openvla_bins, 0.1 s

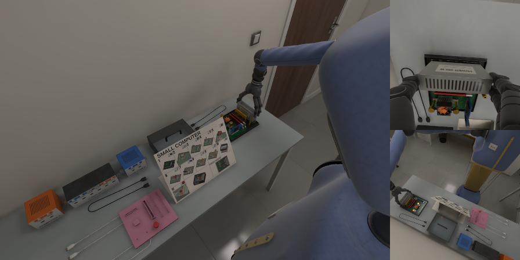R 352 -152 1424, -12 74 66, 60 58 -55, 144, tips 0 -83 178, 15 84 179, -15 83 179. Base. Camera 1065, -3 -67 -74

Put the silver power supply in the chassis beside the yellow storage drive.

128 128 129 128 128 128 216 128 128 128 128 128 128 128 128 128 128 128 128
